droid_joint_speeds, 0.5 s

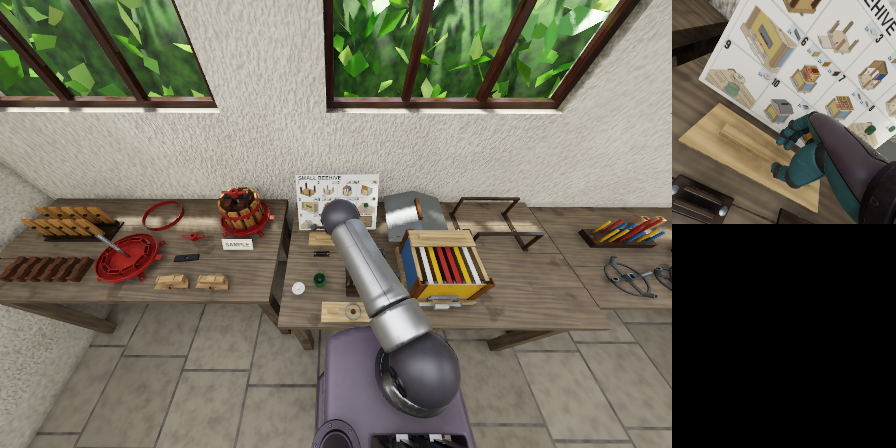R joints -24 87 -13 63 46 -4 -19, 688 163 816, 0 0 -100, 100 -1 0, 27, tips 15 26 124, 24 68 125, 7 68 125, -10 40 66, -22 40 59. Torso joints 881. Base. Head 0 52. Camera 19 155 1760, 61 0 -79, 0 -100 0

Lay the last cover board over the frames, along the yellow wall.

[0.03, 0.10, 0.03, -0.10, -0.02, -0.02, 0.00, 0.72, 0.000, 0.000, 0.000, 0.000, 0.000, 0.000, 0.000, 0.000, 0.000, 0.000, 0.000, 0.000, 0.000, 0.000, 0.000, 0.000, 0.000, 0.000, 0.000, 0.00, 0.00]
